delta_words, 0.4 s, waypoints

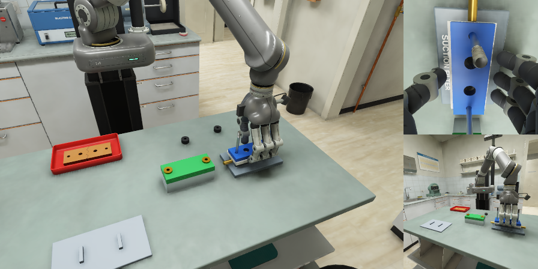R 161 485 590, 1 100 -4, 38 -4 -92, 64, tips 0 -45 176, 30 42 178, 0 42 178, -30 42 178. Base. Camera 545, 1 60 80, 100 -2 0

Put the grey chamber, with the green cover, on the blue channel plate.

R left 1 up 63 tipaway 0 open 1t500500500i500500500m500500500r500500500 B500500500
